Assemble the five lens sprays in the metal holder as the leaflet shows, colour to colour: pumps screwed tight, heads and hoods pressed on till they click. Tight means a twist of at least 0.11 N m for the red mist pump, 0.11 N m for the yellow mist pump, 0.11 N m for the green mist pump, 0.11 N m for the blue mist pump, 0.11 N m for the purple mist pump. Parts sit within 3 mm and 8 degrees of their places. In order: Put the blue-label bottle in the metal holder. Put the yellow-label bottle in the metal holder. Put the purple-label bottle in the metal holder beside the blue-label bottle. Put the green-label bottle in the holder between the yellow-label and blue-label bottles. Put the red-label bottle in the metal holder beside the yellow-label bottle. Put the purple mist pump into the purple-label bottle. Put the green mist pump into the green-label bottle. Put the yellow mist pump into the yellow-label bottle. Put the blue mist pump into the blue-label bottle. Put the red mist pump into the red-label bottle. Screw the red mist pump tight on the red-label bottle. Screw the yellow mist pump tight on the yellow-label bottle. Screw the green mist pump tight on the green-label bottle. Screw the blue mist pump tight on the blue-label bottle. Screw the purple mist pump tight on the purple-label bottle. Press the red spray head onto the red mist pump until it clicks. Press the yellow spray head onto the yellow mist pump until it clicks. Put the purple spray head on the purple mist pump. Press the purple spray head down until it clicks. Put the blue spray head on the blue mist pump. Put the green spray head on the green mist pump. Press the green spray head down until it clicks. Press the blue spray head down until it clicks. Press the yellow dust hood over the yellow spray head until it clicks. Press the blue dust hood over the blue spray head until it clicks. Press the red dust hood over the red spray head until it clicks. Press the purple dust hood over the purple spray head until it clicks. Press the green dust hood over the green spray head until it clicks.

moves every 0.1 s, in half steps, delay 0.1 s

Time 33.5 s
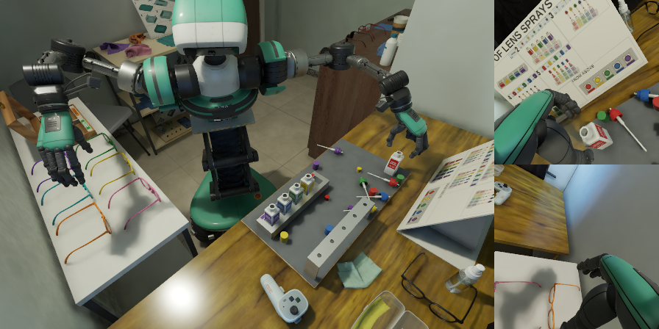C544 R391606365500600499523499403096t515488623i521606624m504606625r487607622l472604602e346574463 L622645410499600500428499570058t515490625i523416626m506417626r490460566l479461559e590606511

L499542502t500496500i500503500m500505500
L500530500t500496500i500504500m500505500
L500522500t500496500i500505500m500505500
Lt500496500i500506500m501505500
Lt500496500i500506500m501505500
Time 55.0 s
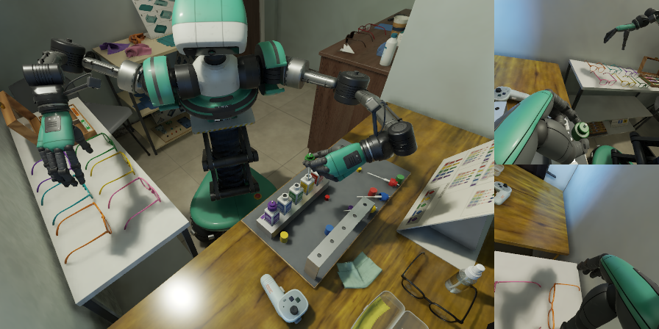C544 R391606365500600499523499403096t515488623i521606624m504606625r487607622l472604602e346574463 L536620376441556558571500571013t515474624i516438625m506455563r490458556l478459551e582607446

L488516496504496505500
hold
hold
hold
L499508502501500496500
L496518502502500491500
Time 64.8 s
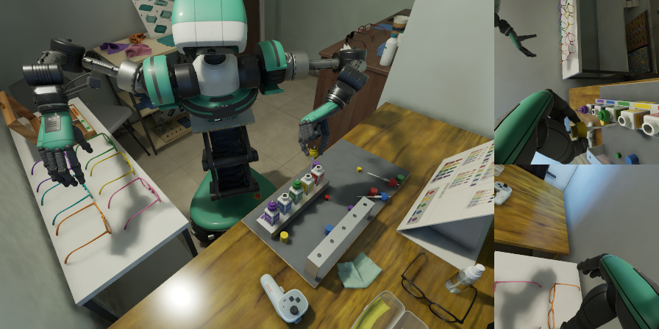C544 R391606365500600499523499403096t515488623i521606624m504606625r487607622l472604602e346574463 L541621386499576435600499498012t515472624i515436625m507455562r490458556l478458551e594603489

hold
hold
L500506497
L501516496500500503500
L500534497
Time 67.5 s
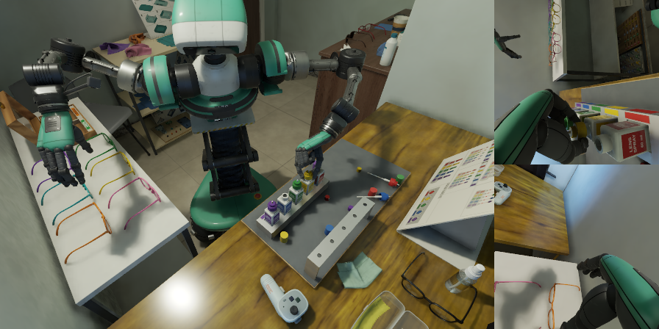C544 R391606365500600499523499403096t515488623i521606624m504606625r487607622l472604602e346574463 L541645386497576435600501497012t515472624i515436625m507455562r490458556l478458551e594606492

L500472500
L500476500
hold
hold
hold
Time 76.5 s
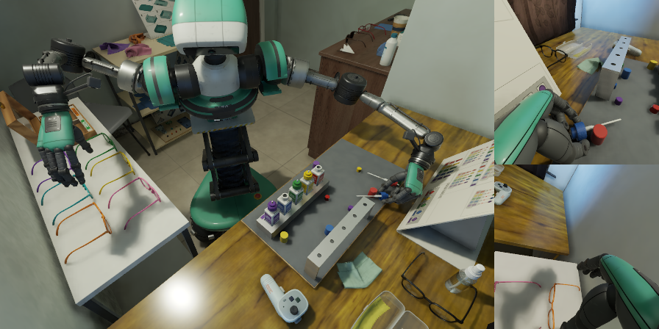C544 R391606365500600499523499403096t515488623i521606624m504606625r487607622l472604602e346574463 L604668379437577502505501600015t515476624i515435626m506457574r490460566l479461560e590620469

Lt500498500i500504499
L500480500t500493498i501508497m500500498r500500498l500500498
L500450500498502499500t501488497i502512496m501500497r500500497
L494412498497512490500t501486496i502512496r500500497l501500497
L482386497498526479500t501485496i502513496m500500497r500500497e506454492
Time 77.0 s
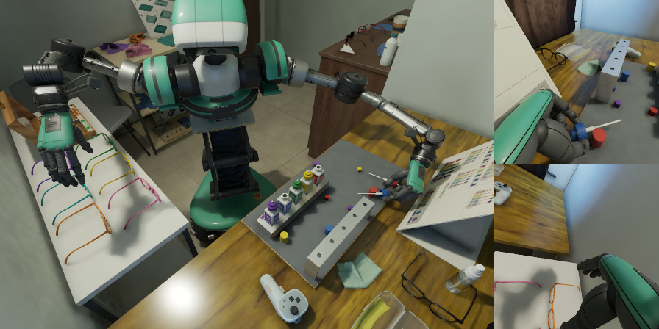C544 R391606365500600499523499403096t515488623i521606624m504606625r487607622l472604602e346574463 L605663379437577502505501600013t515475624i515438626m506456573r490460564l479461558e591618470

L474368495494542468500m500500497r500500497l501499497e501448478
L472362494490552460500t501486497m500500497r500500497e495448464
L465368494483560455500i502514496m500500497r500500497l500500498e492452461
L456376495477566453500m500500497r500499497l500500498
L438402496472570454500
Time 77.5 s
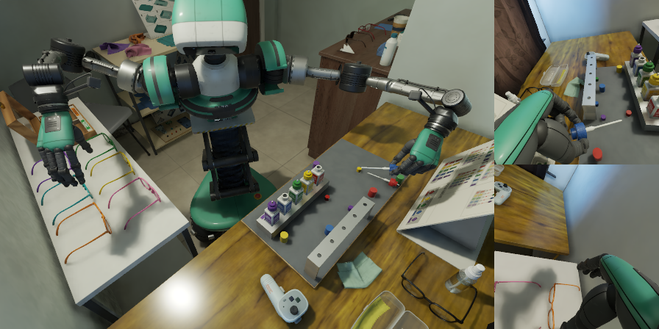C544 R391606365500600499523499403096t515488623i521606624m504606625r487607622l472604602e346574463 L599631379466593514542502591012t515474624i515438626m507456568r490460560l479460555e591606465

L418432493467572458500m500500497r500499498l500499498
L397466491460572463500
L386486489453572470500
L380500490450572477500m500499498r500499499l500499499e508512526
L377504491449572485500e506514522
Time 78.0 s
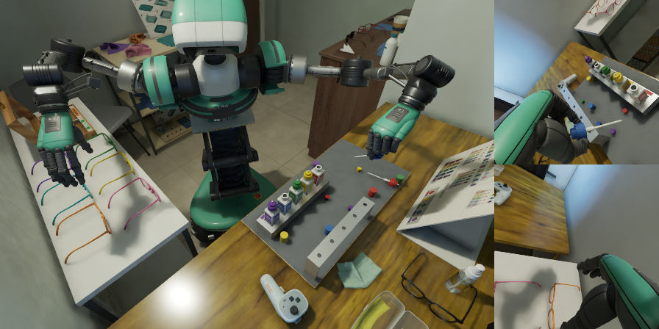C544 R391606365500600499523499403096t515488623i521606624m504606625r487607622l472604602e346574463 L578616376507599488588500547012t515474624i515438626m507456564r490459557l478459552e591603465

L376504489447570491500e503516512
L374506488447568498500r499498499e500522503
L375506487449566505500e498524493
L375508484454562511500
L383512483462552514500
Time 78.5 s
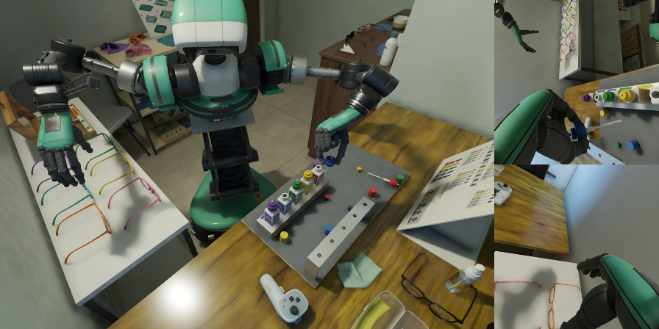C544 R391606365500600499523499403096t515488623i521606624m504606625r487607622l472604602e346574463 L545616372493581442599498486013t515474624i515438626m507455563r490457556l478458551e591607467

L398518483470540513500
L427524491480526510500
L459532494490516507500
L482526497495508504500
hold
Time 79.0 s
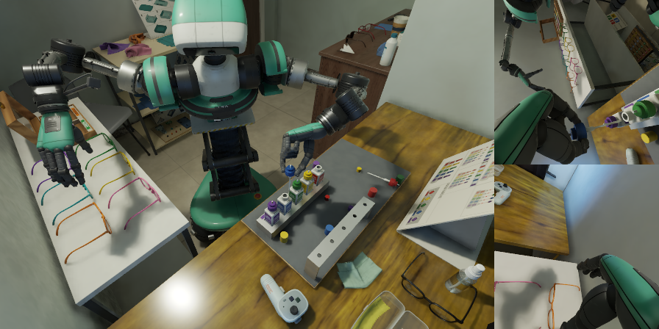C544 R391606365500600499523499403096t515488623i521606624m504606625r487607622l472604602e346574463 L522621368467565431590499456013t515474624i515438626m507455563r490457556l478458551e588615460

L499502502
hold
hold
L500504500500500503500
L497510500
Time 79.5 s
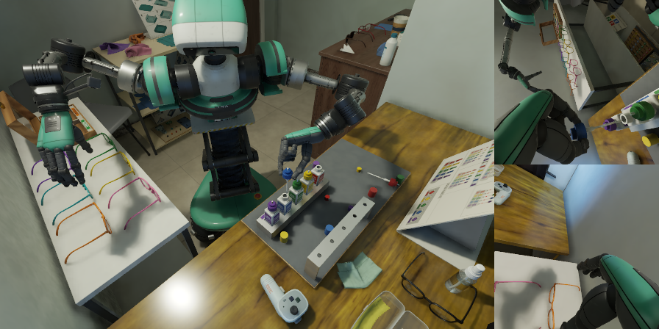C544 R391606365500600499523499403096t515488623i521606624m504606625r487607622l472604602e346574463 L521622368465564431589499454013t515474624i515438626m507455563r490457556l478458551e588616460

L496526499500500503500e503504510
L497542500
L500560500
L502570501
L500564500
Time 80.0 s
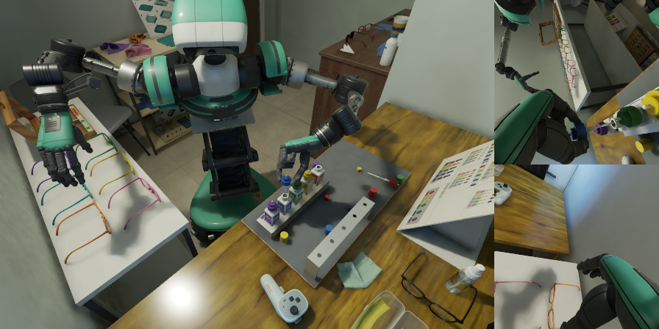C544 R391606365500600499523499403096t515488623i521606624m504606625r487607622l472604602e346574463 L521631368464563431589501454013t515474624i515438626m507455563r490457556l478458551e589618462

L500550500
L500530500
hold
hold
hold
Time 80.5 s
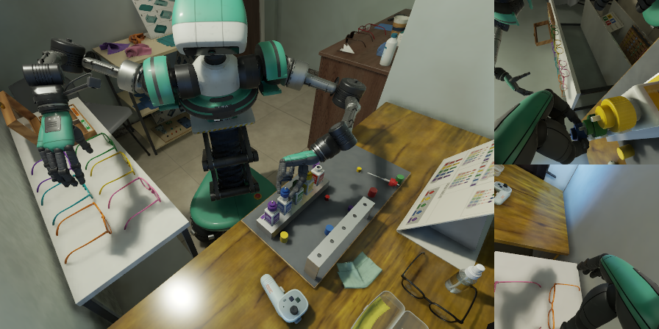C544 R391606365500600499523499403096t515488623i521606624m504606625r487607622l472604602e346574463 L521642368464563431589501454013t515474624i515438626m507455563r490457556l478458551e588622464

L500502500497500500500
L500504500
L500504500
L500504500
L500508500
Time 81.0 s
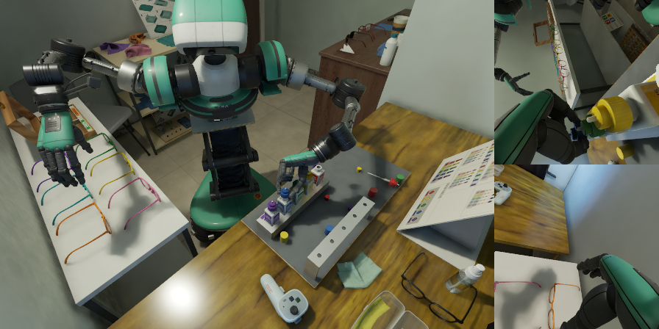C544 R391606365500600499523499403096t515488623i521606624m504606625r487607622l472604602e346574463 L521643367464562431589501455013t515474624i515438626m507455563r490457556l478458551e588622464

L500510500
L500510500
L499508502
hold
hold
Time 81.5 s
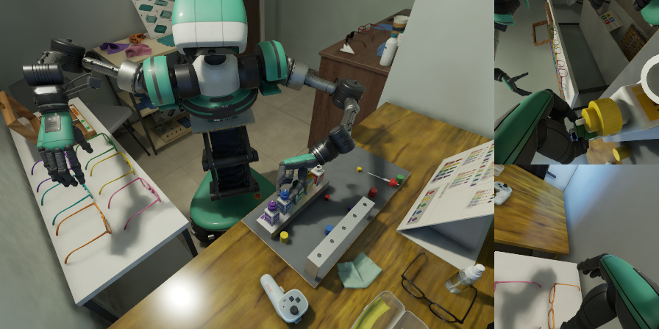C544 R391606365500600499523499403096t515488623i521606624m504606625r487607622l472604602e346574463 L521645367464562430589501455013t515474624i515438626m507455563r490457556l478458551e588623464

hold
Lt502490498i502510497
Lt501496499i501504499
Lt500501500i500499500
Lt500501500
Lt500502500i499498500
Lt500502500i499498500
Lt501505500i500493500m500500502r500501501l500501501
L500498500t501504500i500493500r500501502l500500503
Lt500501500i500495499m500501507r500502506l501502505
Lt500498500m500500506r500501504l501501503
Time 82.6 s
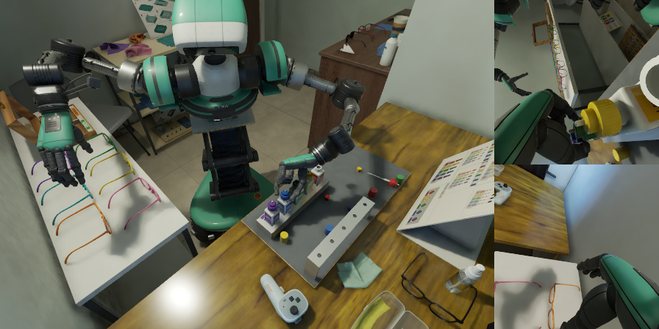C544 R391606365500600499523499403096t515488623i521606624m504606625r487607622l472604602e346574463 L521645368464562431589501454022t515480624i515430626m507455564r490458557l478459552e588623464

Lm499500506r500501507l501502504
Lm499500505r500501505
L500494500r500501503l501501503
L500468500500498500500i500501500m500500502r500500501l500500502e504482498
L508440503503496500500m500500501r500500501
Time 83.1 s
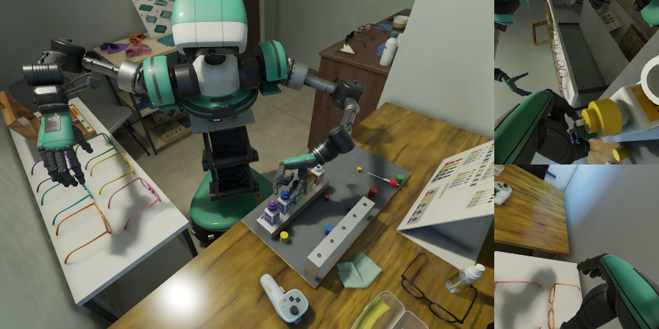C544 R391606365500600499523499403096t515488623i521606624m504606625r487607622l472604602e346574463 L521645367464562431589501455021t515478624i515428625m506456573r490460565l479461558e588623464

L544428515511486496500
L584434528520474493500
L615454536527464490500
L626478539534458491500
L630492537539452492500
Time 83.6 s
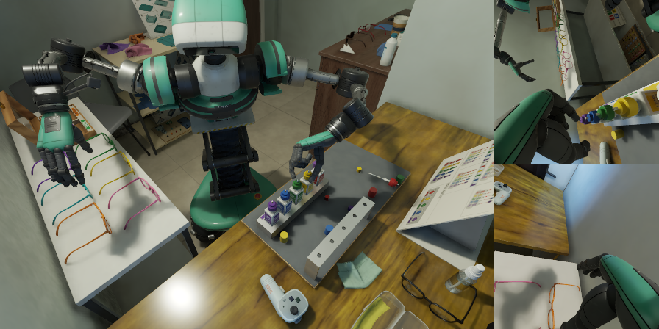C544 R391606365500600499523499403096t515488623i521606624m504606625r487607622l472604602e346574463 L536630373479572434596501470021t515478624i515428625m506456574r490460566l478461560e592613471

L631496535542448494500e507472540
L634496535546446499500e504476531
L634496535548444503500e502482517
L634500535547444507500e502488501
L635500533546442512500
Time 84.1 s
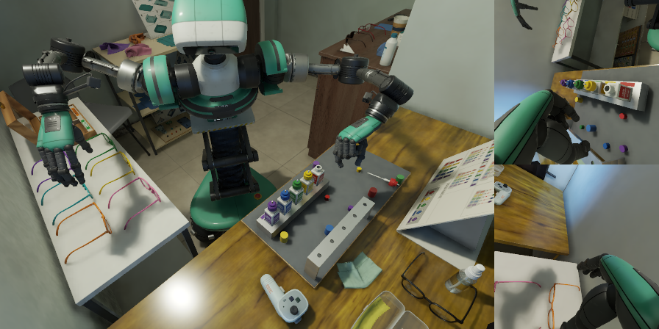C544 R391606365500600499523499403096t515488623i521606624m504606625r487607622l472604602e346574463 L572629383505593463599502517021t515478624i515428625m506456574r490460566l478461560e594607481

L638504533545444516500
L635516533542444521500
L618550529538446523500
L596584522533450522500
L566604515526462519500
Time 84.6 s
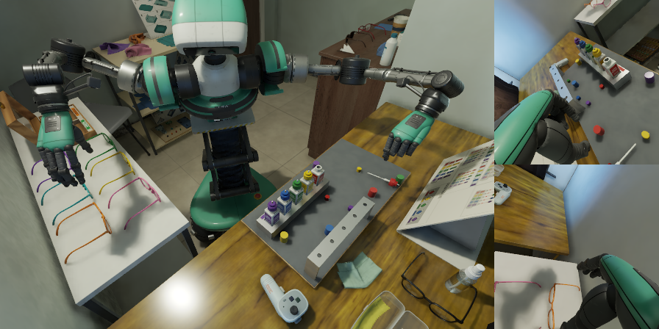C544 R391606365500600499523499403096t515488623i521606624m504606625r487607622l472604602e346574463 L606634393496600502578502563021t515478624i515428625m506456574r490460566l478461560e593607476

L543604510516472515500
L522586504508484509500
L510562503505492504500
L503532502
L500512500
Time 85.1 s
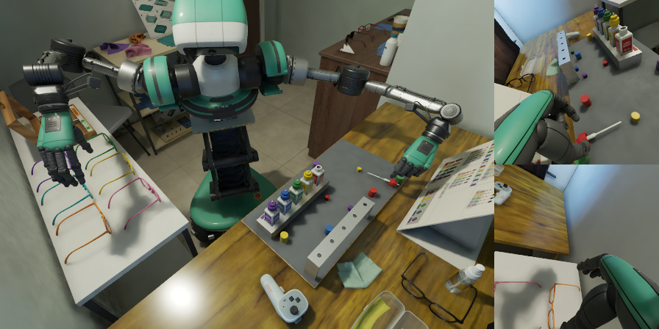C544 R391606365500600499523499403096t515488623i521606624m504606625r487607622l472604602e346574463 L616656396481597514561501579021t515478624i515428625m506456574r490460566l478461560e592613471

hold
hold
L501516498
L504530498498500499500
L502538497e498504496
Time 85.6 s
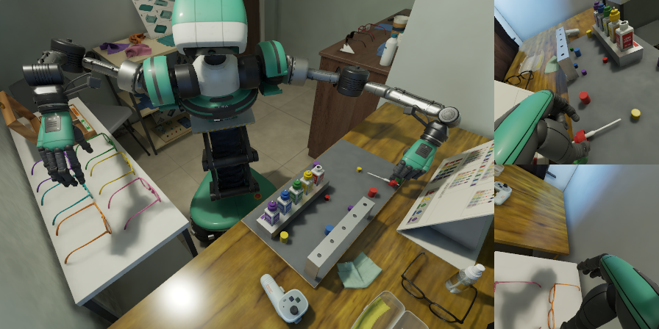C544 R391606365500600499523499403096t515488623i521606624m504606625r487607622l472604602e346574463 L616659396481597514561501579021t515478624i515428625m506456574r490460566l478461560e592614471

L501534498
L500524500
L499516502
L500508500
hold
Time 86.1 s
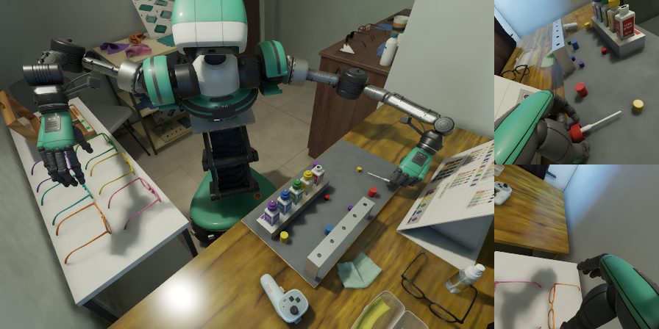C544 R391606365500600499523499403096t515488623i521606624m504606625r487607622l472604602e346574463 L616667395481597513561501579021t515478624i515428625m506456574r490460566l478461560e591615470

hold
hold
Lt500495500i500504500
hold
Lt500495500i500504500
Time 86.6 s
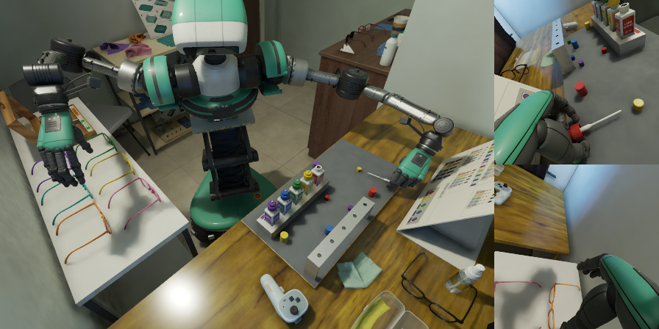C544 R391606365500600499523499403096t515488623i521606624m504606625r487607622l472604602e346574463 L616667395482597513561501579019t515477624i515429625m506456574r490460566l478461560e591615470

Lt500495500i500504500
Lt500496500i500504500
Lt500499500i500501500
Lt500495499i500505499m500500499r500500499l501500499
Lt500490497i501510497m500500497r500500497l501500497
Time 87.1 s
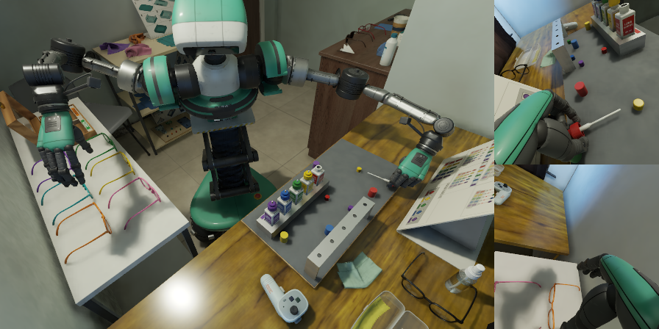C544 R391606365500600499523499403096t515488623i521606624m504606625r487607622l472604602e346574463 L616667395482597513561501579013t515472625i515432626m506456574r490460566l478461560e591615470

Lt501488496i502513496
Lm500500497r500500497l501500497
L499484502t501487497i502513497m500500497r500500497l501499497
L500458503t501487497i501512497m500500497
L486440502495506494500m500500497r500500497l500500498
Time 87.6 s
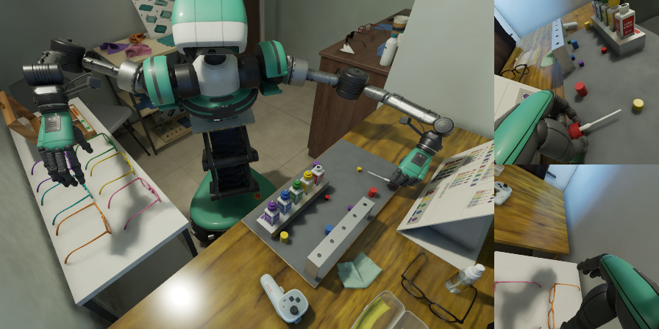C544 R391606365500600499523499403096t515488623i521606624m504606625r487607622l472604602e346574463 L616666395482597513561501579011t515471624i516434625m506456570r490460562l479461556e592615470

L457438500485516484500m500500497l500500498
L434440501479524474500m500500497r500499497l500500498
L416442505467530468500
L404444508456538462500m500500497r500499498l500499499
L402448511449544462500
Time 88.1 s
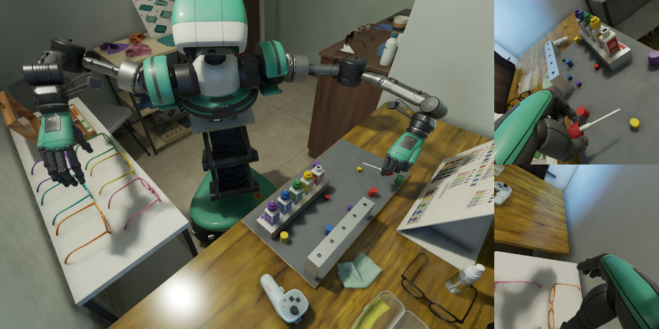C544 R391606365500600499523499403096t515488623i521606624m504606625r487607622l472604602e346574463 L605651395500600499573500569010t515470624i515434625m506456565r490459558l479460552e594608486

L406452509445546464500
L413456510440544470500m500499499r500499499l500499499e479460584
L418460509439544475500e476472579
L421460509437544481500
L422460507436544485500r499499499
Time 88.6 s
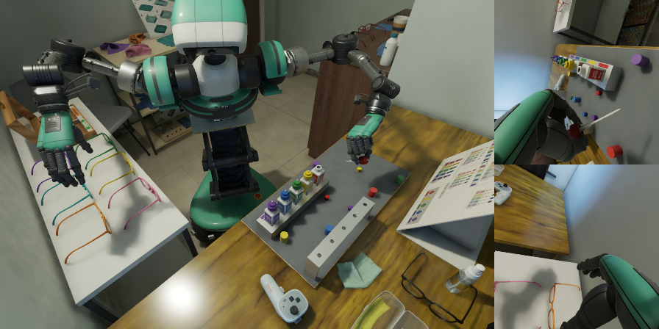C544 R391606365500600499523499403096t515488623i521606624m504606625r487607622l472604602e346574462 L582638396521583448593500536011t515470624i515434625m506455562r490458556l478459551e590597510

L421460506436544489500
L418458503438542493500
L420458503444538498500e492550524
L424462501454532501500e498560506
L443478500467522500500e500548500
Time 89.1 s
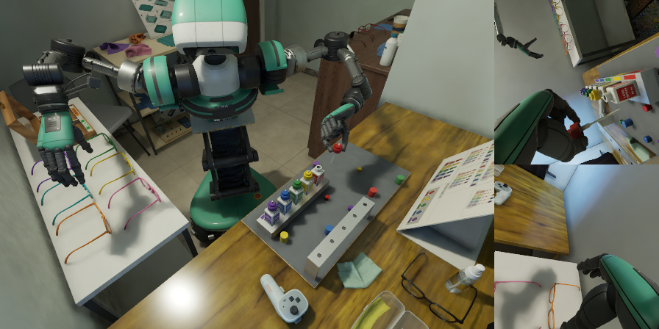C544 R391606365500600499523499403096t515488623i521606624m504606625r487607622l472604602e346574463 L560626396500541409600500500011t515470624i515434625m506455562r490458556l478458551e585601521

L466502499482512501500e500528500
L486508499492506501500
hold
L500500500
hold
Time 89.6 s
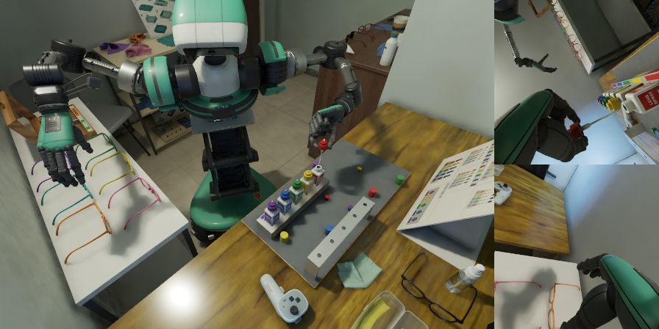C544 R391606365500600499523499403096t515488623i521606624m504606625r487607622l472604602e346574463 L551624396489525404599500489011t515470624i515434625m506455562r490458556l478458551e585608521

L500500500499500502500
L500506500495500506500
L500514500493500512500e498524503
Re498504499 L500530500494500511500e496534502
L500546500e494534501
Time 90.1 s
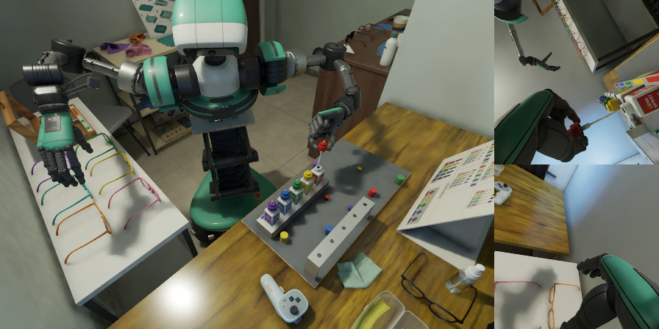C544 R391606365500600499523499403096t515488623i521606624m504606625r487607622l472604602e346575463 L551626396488521403599505489011t515470624i515434625m506455562r490458556l478458551e585610522

L500560500e496530499
L499570502e495532496
L499564502e494532498
L500548500e494528498
L500528500e497516498
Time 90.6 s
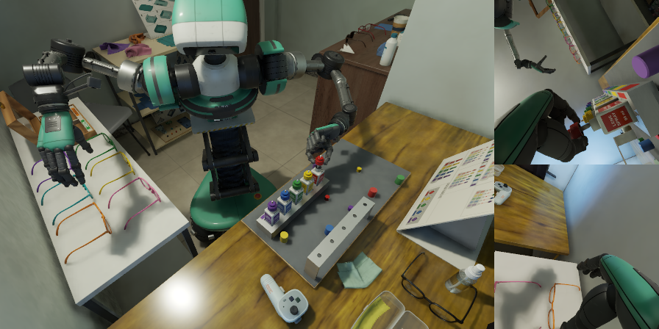C544 R391606365500600499523499403096t515488623i521606624m504606625r487607622l472604602e346575462 L551642396488520403599506489011t515470624i515434625m506455562r490458556l478458551e584619521

hold
hold
hold
L500502500500500497500
L500504500499500494500e497508500
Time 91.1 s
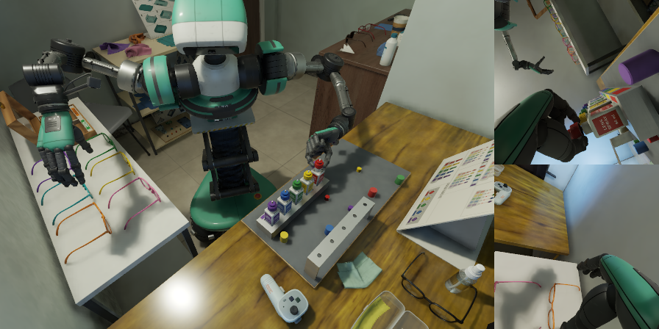C544 R391606365500600499523499403096t515488623i521606624m504606625r487607622l472604602e346574462 L551644396488521403599506489011t515470624i515434625m506455562r490458556l478458551e583621521

L500504500501500496500e497510500
L502504501e496512499
L502506501e496512499
L500508500e496512499
L500510500e497512498
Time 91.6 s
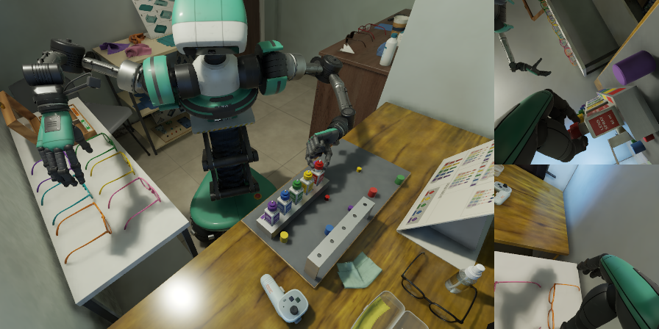C544 R391606365500600499523499403096t515488623i521606624m504606625r487607622l472604602e346574462 L551646396488521403599503489011t515470624i515434625m506455562r490458556l478458551e583624521

L500508500e496512499
hold
hold
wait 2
Lt501494499i501507499
Lt501500500i500501500e497508500
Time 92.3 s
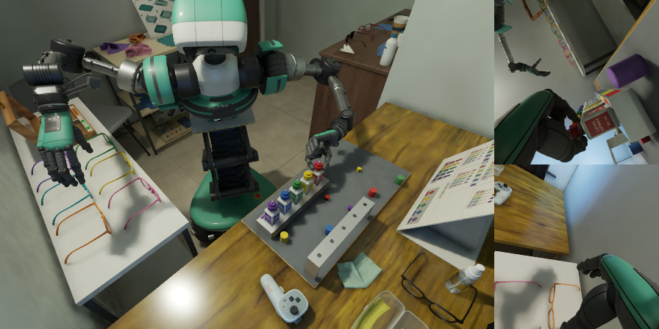C544 R391606365500600499523499403096t515488623i521606624m504606625r487607622l472604602e346574462 L551647396488521403599503489011t514470624i515434625m506455562r490458556l478458551e582626521

Lt500501500i500499500
Lt500501500i500499500
Lt500502500i500498500
Lt500503500i500497500
Lt501508500i500493500m500501504r500500503l500501503
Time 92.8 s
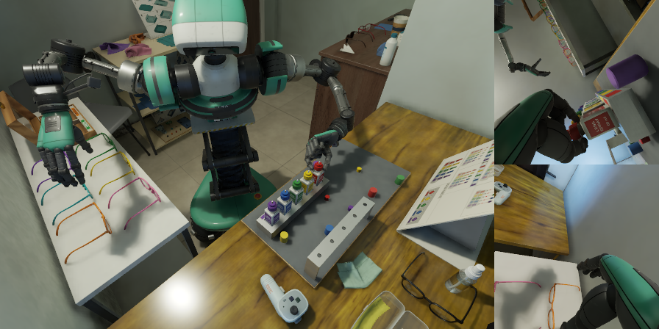C544 R391606365500600499523499403096t515488623i521606624m504606625r487607622l472604602e346575462 L551647396488521403599503489015t514473624i515431626m506455562r490458556l478458551e581627521

Li500495500m500501506r500501504
Lt501505500m500500507r500502507l501502506
Lm500500506
Lm500500505r500500503l500500503
Lm500500502r500500502l500500502
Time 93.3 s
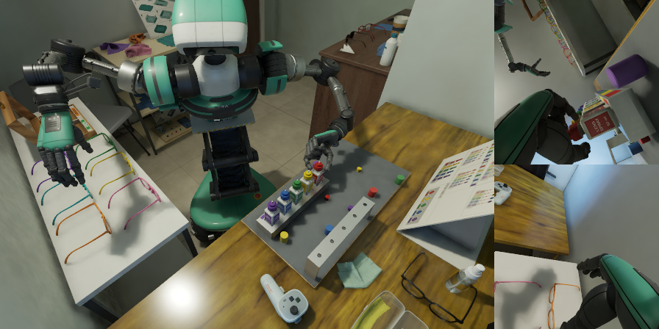C544 R391606365500600499523499403096t515488623i521606624m504606625r487607622l472604602e346575462 L551647396488521403599503489025t515480624i515425626m506456571r490460563l479461557e581627521

Lm500500502r500500502
L500498500m500500502e496510499
L500488500r500500502l501500501e496510499
L499470502r500500501
L499460502
